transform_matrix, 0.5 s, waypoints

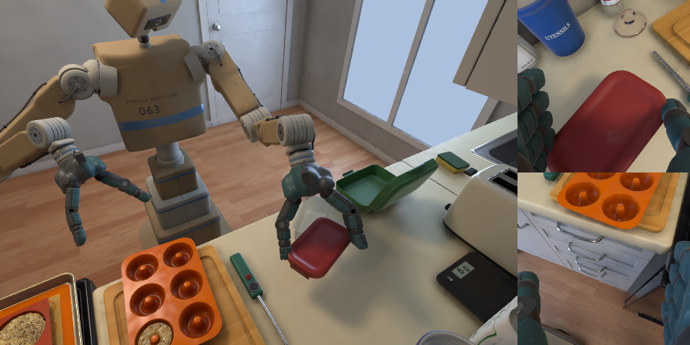R 492 -256 85, 67 28 -69, 36 -93 -3, 156, tips 0 -96 181, 43 93 184, 14 93 184, -14 93 184, -43 93 184. L 863 148 134, 72 -17 -67, -44 -86 -26, 136, tips 0 83 181, 43 -79 184, 14 -79 184, -14 -79 184, -43 -79 184. Camera 1147 -177 660, -68 39 -63, 49 87 1
right matrix: 0.647 0.365 0.669 0.492 0.231 -0.931 0.284 -0.256 0.727 -0.029 -0.687 0.085; gripper: 0.156; thumb: 0.000 -0.096 0.181; index: 0.043 0.093 0.184; middle: 0.014 0.093 0.184; ring: -0.014 0.093 0.184; little: -0.043 0.093 0.184
left matrix: 0.528 -0.444 0.723 0.863 -0.488 -0.856 -0.170 0.148 0.695 -0.263 -0.669 0.134; gripper: 0.136; thumb: 0.000 0.083 0.181; index: 0.043 -0.079 0.184; middle: 0.014 -0.079 0.184; ring: -0.014 -0.079 0.184; little: -0.043 -0.079 0.184

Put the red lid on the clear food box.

right matrix: 0.648 0.364 0.669 0.492 0.231 -0.931 0.282 -0.256 0.726 -0.028 -0.687 0.086
left matrix: 0.687 -0.179 0.704 0.759 -0.344 -0.934 0.098 0.217 0.640 -0.310 -0.703 0.132; gripper: 0.121; thumb: 0.000 0.059 0.185; index: 0.043 -0.070 0.186; middle: 0.014 -0.070 0.186; ring: -0.014 -0.070 0.186; little: -0.043 -0.069 0.186
